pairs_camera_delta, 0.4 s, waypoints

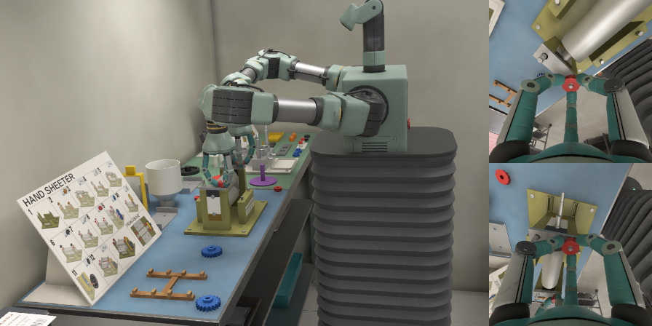R -13 -6 1817, 7 96 28, 84 9 -53, 25, tips 0 -20 146, 18 8 147, -17 12 146. L -65 53 1632, 7 96 28, 46 -28 84, 21, tips 0 19 146, 15 -10 146, -18 -8 146. Base. Camera 669, -7 -96 -28

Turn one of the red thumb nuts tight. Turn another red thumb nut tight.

R: position x=+0 y=+1 z=+0 rotation rx=+0.0 ry=+0.2 rz=+0.0 grip=+14 thumb thumb_x=+0 thumb_y=-7 thumb_z=+0 index index_x=+6 index_y=+5 index_z=+0 middle middle_x=-6 middle_y=+2 middle_z=+0 | L: position x=+0 y=+0 z=+0 rotation rx=-0.3 ry=-4.2 rz=-1.3 grip=-14 thumb thumb_x=-1 thumb_y=-20 thumb_z=-11 index index_x=-19 index_y=+22 index_z=-16 middle middle_x=+29 middle_y=+7 middle_z=-17 | base forward=+0 left=+1 turn_left=-0.1
